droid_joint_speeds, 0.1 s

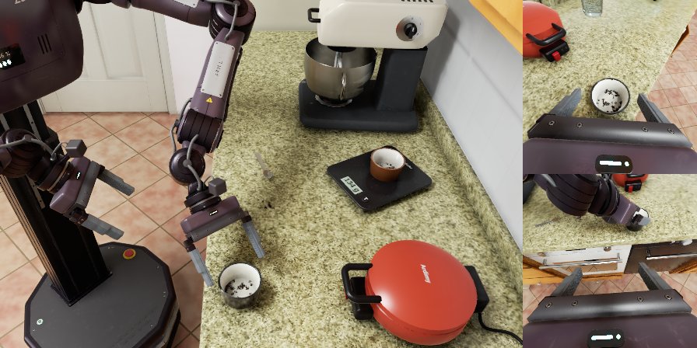R joints 51 56 -81 136 -32 -47 -92, 393 -23 129, 53 48 -70, 67 -74 0, 104. L joints 71 37 -103 97 -13 -45 -77, 615 57 69, 76 -20 -62, -26 -97 -1, 104. Torso joints 830. Camera 962 -299 762, -46 57 -68, 77 64 2

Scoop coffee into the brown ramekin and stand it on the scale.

[0.00, 0.00, 0.00, 0.00, 0.00, 0.01, 0.00, 0.06, 0.08, 0.32, 0.17, 0.59, -0.35, -0.24, 0.18, 0.05, 0.000]
